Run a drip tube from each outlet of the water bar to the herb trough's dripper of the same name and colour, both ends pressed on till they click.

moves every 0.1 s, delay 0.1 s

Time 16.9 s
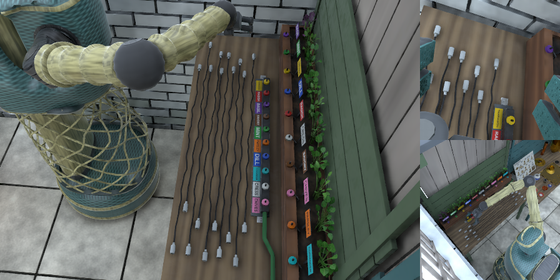C555 R522744551521574564598488482112e458660415

R489507498499499507500e502507495
R490506499499499506500e502507495
R491504500499499504500e501507496
R493503500499499503500e501506496
R495502500499499502500e501505496
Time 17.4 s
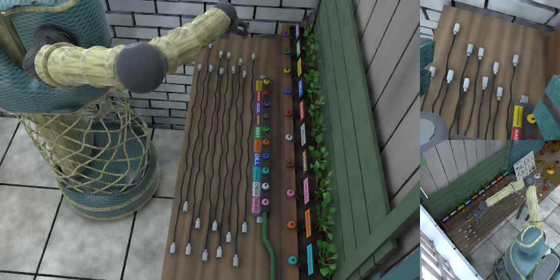C555 R517747550511577563599499484112e459662414

Re501504497
R498501501500500501500
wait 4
R499501502
hold
hold
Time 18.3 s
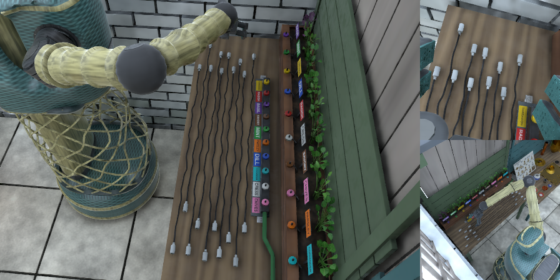C555 R517747550510577563599500485112e460662414

hold
R502504504501500500485
R506508508502500499471
R513515512504500499500
R520520517506500499476
R526526521507500499500
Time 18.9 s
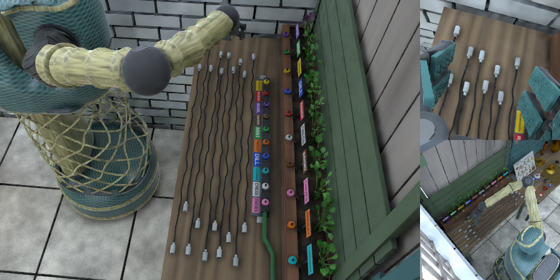C555 R520751553510575565599500485083e463666415

R530529523508500498481e527544508
R531531525509500498500e527551507
R531531526510500498494e526558506
R530533524510500498500e523562505
R527535522510501498500e519565504
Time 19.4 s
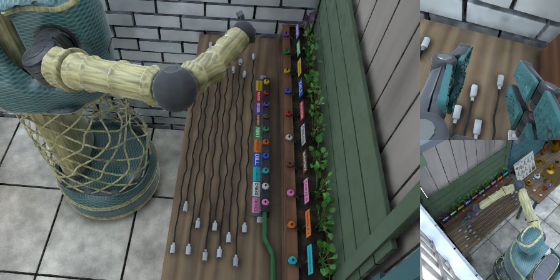C555 R536766565511564576599500486050e478690421

R520535518511501497500e513568500
R513536513511501497500
R507535508510501498500
R503530505509500498500
R500522503507500499500
